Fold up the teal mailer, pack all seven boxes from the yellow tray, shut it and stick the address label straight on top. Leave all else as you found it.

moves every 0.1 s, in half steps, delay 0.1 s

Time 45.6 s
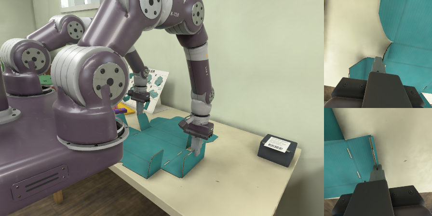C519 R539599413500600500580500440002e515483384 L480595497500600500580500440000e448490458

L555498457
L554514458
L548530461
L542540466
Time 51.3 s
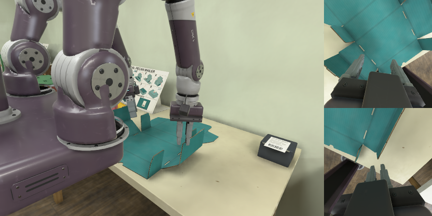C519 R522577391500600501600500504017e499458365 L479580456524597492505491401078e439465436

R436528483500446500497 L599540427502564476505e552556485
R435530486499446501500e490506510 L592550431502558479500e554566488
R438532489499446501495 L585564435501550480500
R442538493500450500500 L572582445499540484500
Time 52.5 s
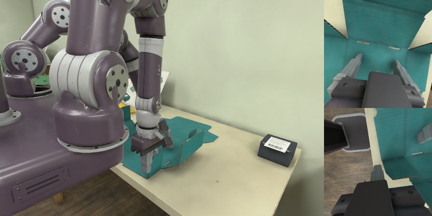C519 R495602388500600500560500580000e493475382 L511611431535590474440500420092e460499431

L500512500
hold
hold
R507496507 L500518497
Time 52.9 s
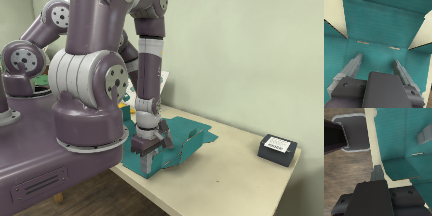C519 R495602388500600500560500580000e493475382 L511611431535590473440500420092e460499431

R514490515 L500522497
R519474521e499480484
R523458525e495466474 L500524497
R530454538e498468477
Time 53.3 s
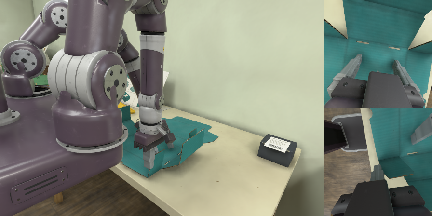C519 R497598391500600500560500580000e493473381 L511611431535590473440500420092e460499431

R538458550
R543468561501500499500
R544480565
R545494570
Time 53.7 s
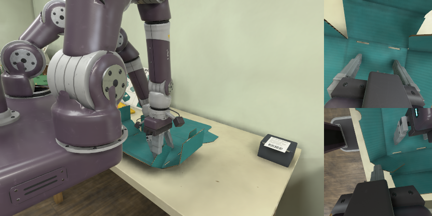C519 R504590401500600499560501580000e493468378 L511611431535590473440500420092e460500431

R543506570
R541520565
R540528555 L500520497
R527526535 L500508497
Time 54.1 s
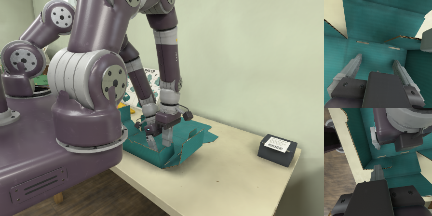C519 R512591414500600499560501580000e497472384 L511611431535590473440500420092e460499431

R513520518 L500488497
R503512506 L494444500
L484402501499502499500
L475396493499502499500
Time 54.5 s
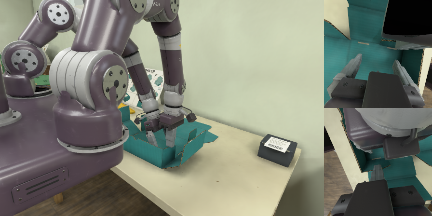C519 R515594418500600499560501580000e500476387 L511603431535590474440500420092e459495430

L467412479499500499495
L455452452
L446494430499502501489
L453540434
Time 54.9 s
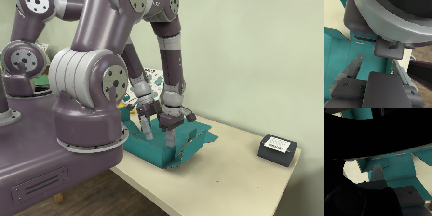C519 R515594418500600500560500580000e500476387 L503588424537589474440501420076e450478425

L465568453499500501466
L481556477
R504504504501500499517 L492526491500500500464
R526480522
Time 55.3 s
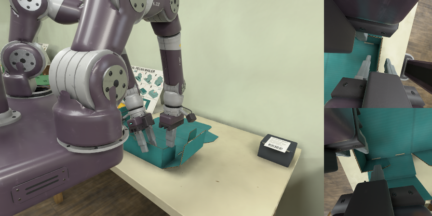C519 R515594418500600500560500580000e500476387 L496599416536589473440500420027e448485420

R551456543500500500540 L500502500500500500488
R568462571500500500531 L500504500
R574482589500500500538
R577496598
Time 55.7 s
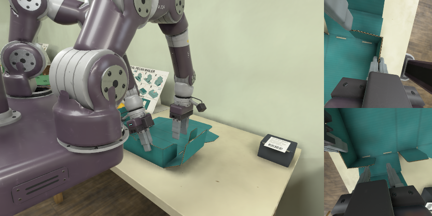C519 R526587430500600500560500580063e503477388 L496599416536589474440501420007e447485420

R577500598501500499516
R563516580 L500506497
R546536558
R524564532
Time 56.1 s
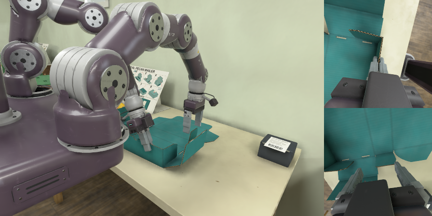C519 R540589449499600499560501580094e511492398 L496599416536589474440501420007e447485420

R507578510
R493554495
R488514487
R482482478
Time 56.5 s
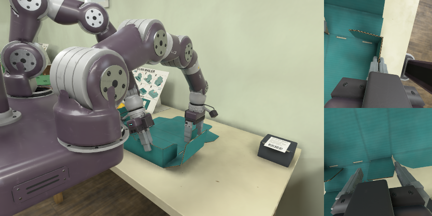C519 R542601450500600500560500580094e513505401 L496599416536590474440500420007e447485420

R478464474
R472458466
R469460461499500501486
R468470459 L500506500
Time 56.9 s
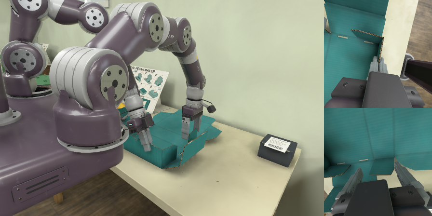C519 R538593445501600502560498580093e511494398 L496599416536589473440500420007e448485420

R465482459497500503493
R463490460
R459500459
R458508457
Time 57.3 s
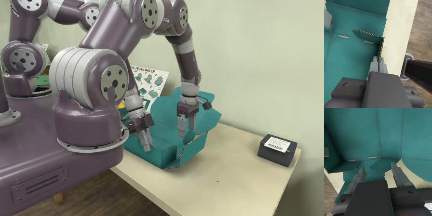C519 R531588438501600502560497580074e507484393 L496599416536589473440500420007e448485420

R456518456
R462524459
R472530464496500504494
R483532475
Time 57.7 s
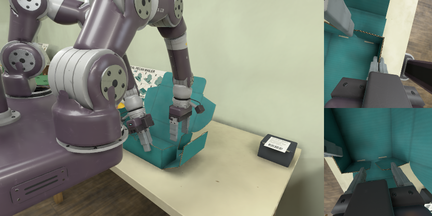C519 R524590430502600503560497580074e503479390 L496599416536589473440500420007e448485420

R491530487496500504483
R496530496
R500520500
R500518500497500503500
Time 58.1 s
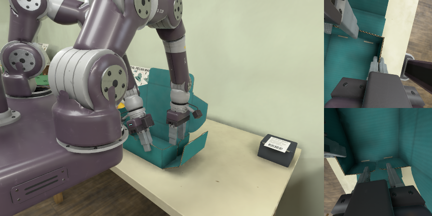C519 R522593427501600502560498580049e503480390 L496599416536589474440500420007e448485420

hold
hold
L500502503497506500519
L497494508497508500532
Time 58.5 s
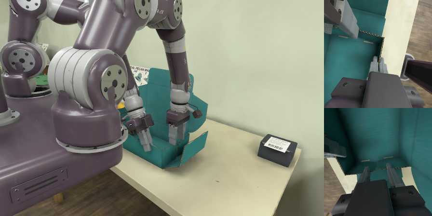C519 R522593427501600501560499580049e503480390 L496599416536589473440500420007e448485420

L482458525
L462424541500496503507
R501518501 L447424560500476508500
L436444572499456517506
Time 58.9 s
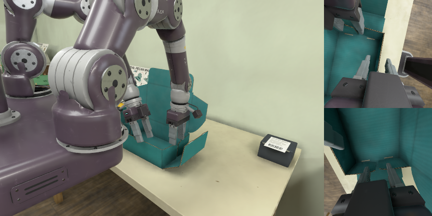C519 R522593427501600501560499580049e503480390 L490588422536589473440500420046e443478422

L432458582496442522500
L429462588496434525506
L427466589498432527500
L427468589498432527503
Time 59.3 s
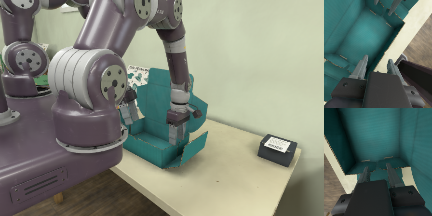C519 R522593427501600500560499580049e503480390 L475579440531594486480492402058e434465426

L424476589495434524500
L420484587495438521500
L416494586494442520500
L413502586489444518500
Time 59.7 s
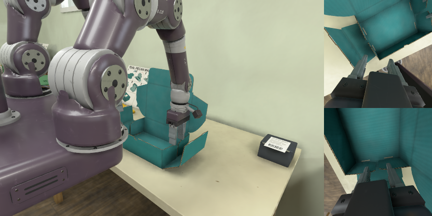C519 R522593427501600501560499580049e503480390 L459573458522597494528488405061e428457433

L412506584488446517500
L413508583489446515500
L418514579491450514500
L426526571490456512500
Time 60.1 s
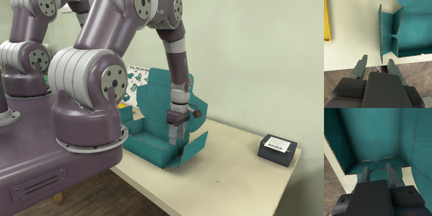C519 R522593427501600501560499580049e503480390 L440574475515599492564484425061e420458445

L447560549489472502500
L474586524488488492500
L510570496488496487500
L538538473488498484500
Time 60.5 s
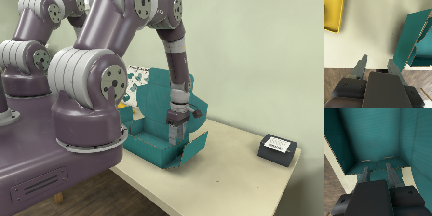C519 R522593427501600500560499580049e503480390 L431588484518597484575476438061e414469458

L551518461485500481500
L555512457482500478500
L558516454481500477500
L561520454481500474500
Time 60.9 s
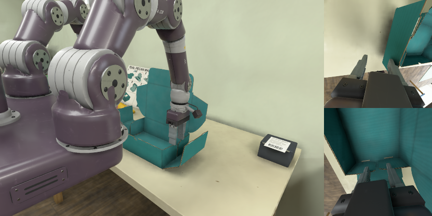C519 R522593427501600500560499580049e503480390 L441592475531591474571459442061e416476461

L563524453480498472500
L564522449480498475500
L564506449485500481500
L561486451492500488500
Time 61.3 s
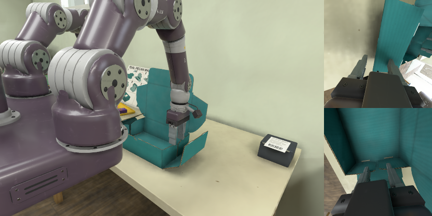C519 R522593427501600500560499580049e503480390 L454596465547580462562440450061e420484464

L561478451501500501500
L558482454509500513500
L539496469513502523500
L518510487514504530500
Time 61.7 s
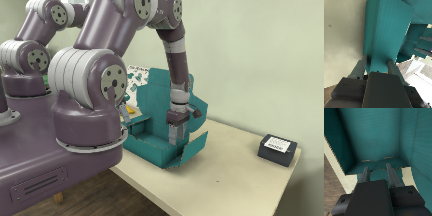C519 R522593427501600500560499580049e503480390 L466592455543583465565444448061e429480457

L507518496516506535500
L506524497514506536500
L504528499513506537500
L501530499511504539491
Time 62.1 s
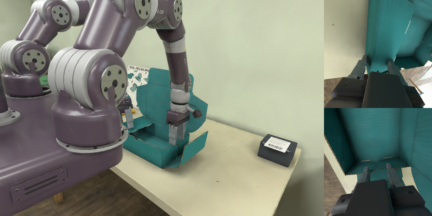C519 R522593427501600500560499580049e503480390 L467596454519594473574468440061e440477451

L500534503508504539500
L495538507504504537487
L494538508499502534500
L493536507496502531489
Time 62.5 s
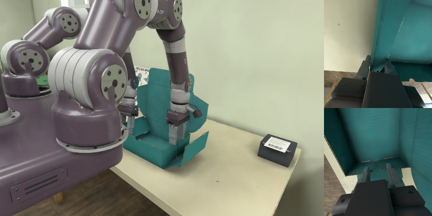C519 R522593427501600501560499580049e503480390 L467603455492597477577491437043e451482449

L490526509495502524500
L490524510494500517500
L484516512501500513500
L482508513507500513478
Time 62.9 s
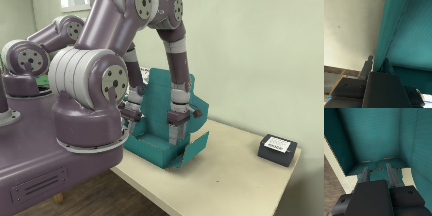C519 R522593427501600501560499580050e503480390 L465608456477593473578501437032e456491451

L485502511
L493498504503500506500
L493496501
L493494501
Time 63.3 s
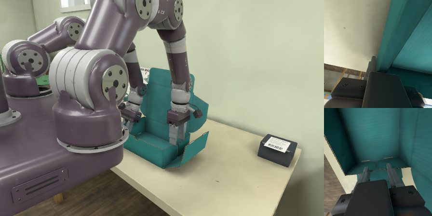C519 R522593427501600500560499580050e503480390 L464608458474593475578505437015e456492451

L493500501
L494506503
L496512501
L496514501
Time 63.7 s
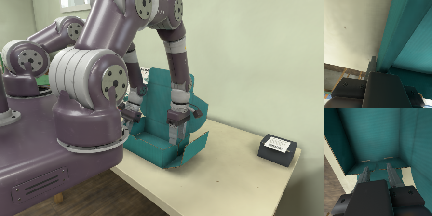C519 R522593427501600500560499580050e503480390 L464608458474593475578505437015e456492451

L496518501
L494524500
hold
L494522500
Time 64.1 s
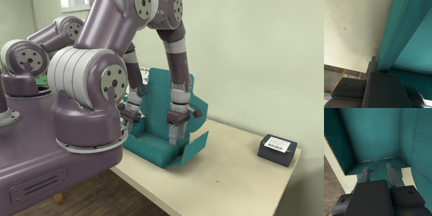C519 R522593427501600501560499580050e503480391 L464609458475594476578505437015e456492452

hold
hold
R500476492499512501507
R505436485499528501510
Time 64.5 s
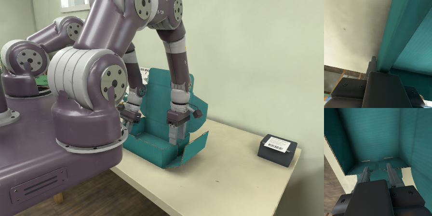C519 R522593427501600501561499579053e503480391 L464609458475594476578505437015e456492452

R511422474500552500500 L493518498498500507500
R514436462501574501504
R520450454500586503500
R526460449498588504500
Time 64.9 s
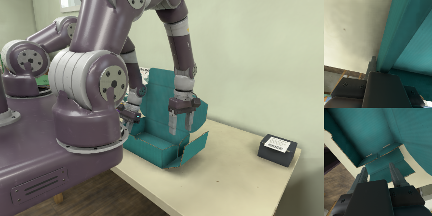C519 R524578420500600501588499547064e501469382 L464609458476594477577504437014e456492452

R536474442498584507500
R546488435500578508500
R555498427502578511500
R560504423504578513497
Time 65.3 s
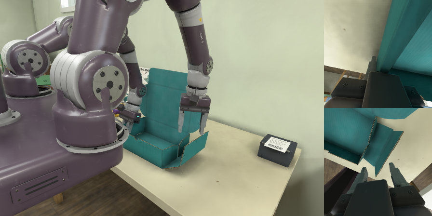C519 R533574407496600503599505488064e505464373 L464609458476594477577504437014e456492452

R560514423502574514500
R556528431502566514500
R541560454505544514500
R522588477509520516500
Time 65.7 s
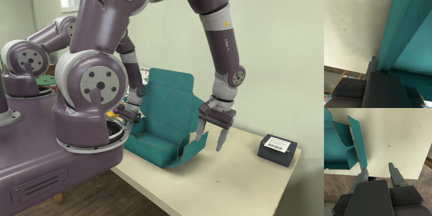C519 R545578392487599511580516442061e515465363 L464609458476594477577504437014e456492452

R493570507512506516500
R465538530515502516500
R450516543516500518500
R449512547518500519500
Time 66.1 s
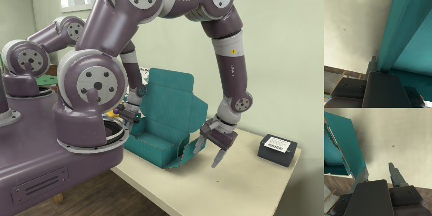C519 R542590394475595520573532440061e524476363 L464609458476594477577504437015e456492452

R447516549520500522500
R443520550520500525500
R440524553522500526500
R438524554522500524500
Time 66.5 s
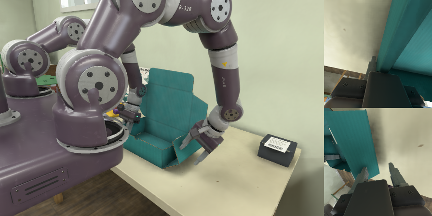C519 R530594403460586532566551446061e525482366 L464609458476594477577504437015e456492452

R438506554516500518500
R440486553510500510500
R440480550499498499500
R444484546489498488500
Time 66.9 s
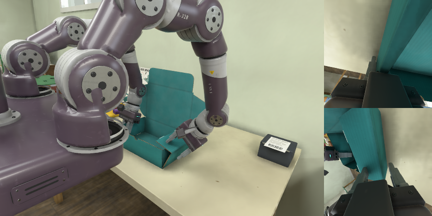C519 R517594414452578540560563451061e523487371 L464609458476594477577504437015e456492452

R465496533480498481500
R485508516474496478500
R495516507470494479500
R498522504467494479500
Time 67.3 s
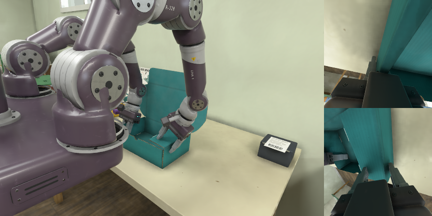C519 R510593419463589525569545444061e513481379 L464609458476594477577504437015e456492452

R498526504467496479500
R501530504465496480491
R504534502465496486500
R504536499465496492487
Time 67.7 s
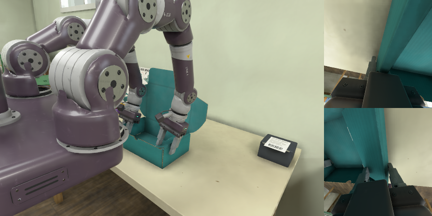C519 R511599419476597501576519438053e508481389 L464609458476594477577504437015e456492452

R504540496466498496500
R503540497470498500490
R507530493479498503500
R504526496484498504496
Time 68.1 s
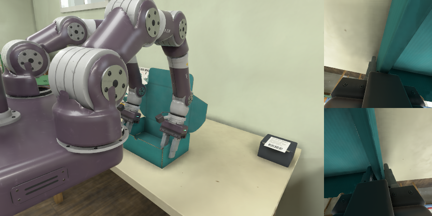C519 R512605418479595478577502437035e507491398 L464609459476594477577504437014e456492452

R510520490486500499500
R515514486489500494490
R513506488493500493480
R505500493
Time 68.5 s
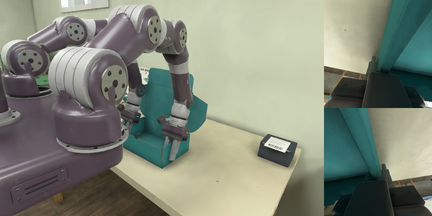C519 R515607417481594470577496437017e508496400 L464609459476594477577504437014e456492452

R500498497
R500496497
R500500497497498497495
R500504497
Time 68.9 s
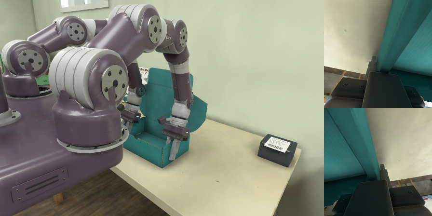C519 R515607417481594470577496437015e508496400 L464609459476594477578504437015e456492452

R500510497
R500516497
R500522497
R500526497
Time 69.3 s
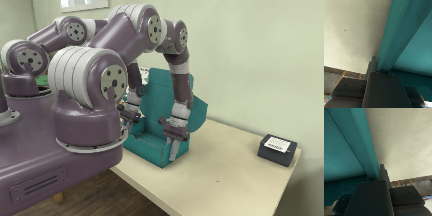C519 R515608416481594471577496437015e509496400 L464609459476594477577504437014e456492452

hold
R499520496493500498500
R499520496
hold
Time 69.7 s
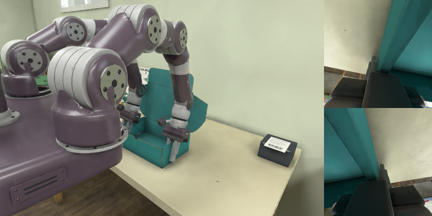C519 R515608417481594472577496436014e509497400 L464609459476594477577504437014e456492452

hold
R499506496 L495502494
R497492494 L495490491
R495484480 L495482480
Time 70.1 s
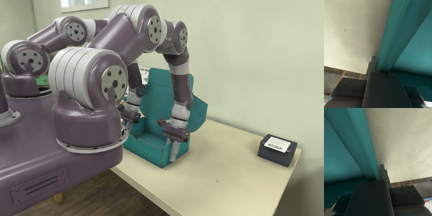C519 R515608417481594472577496437014e508496400 L464609459476594477577504437014e456492452

R493482463494504497500 L496478469498504507500
R489486444497506494500 L496486452503506506500
R489494432499506496500 L498494442503506506500
R490498439497506497500 L501498448501506504500
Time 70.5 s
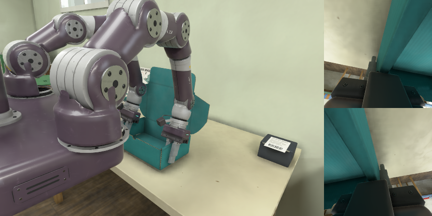C519 R513606408479593471575496434014e509491397 L463606451474593476576504435014e457489448

R490498454496504496500 L499500460501504504500
R495498477 L498500480503502503500
L499498493
R499500499
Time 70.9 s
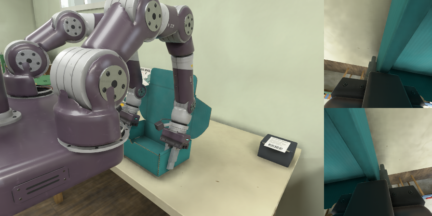C519 R512605400478593472574496432014e510488393 L463606445473593476574504433014e459487444

hold
L499500499
B501506496
B503517488
B506529479
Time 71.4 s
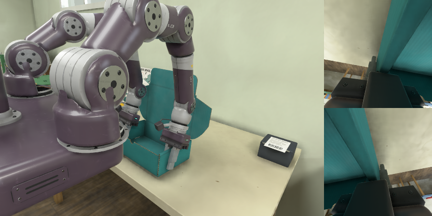C519 R512606400478593472573497432014e510488393 L463606445473593476573504432014e459487445

B509540471
B511549465
B513556460
B514560456
